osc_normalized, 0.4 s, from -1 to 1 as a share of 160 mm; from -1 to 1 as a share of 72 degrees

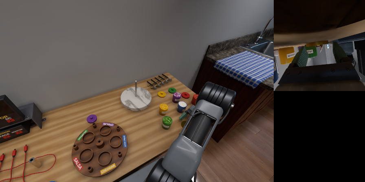R 264 -329 27, -2 82 -57, -100 -2 0, 74. Base. Camera 15 128 660, 67 -34 -66, -46 -89 0

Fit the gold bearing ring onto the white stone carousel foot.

[-0.003, -0.001, -0.031, 0.002, 0.001, 0.000, 0.02, 0.000, 0.000, 0.000]
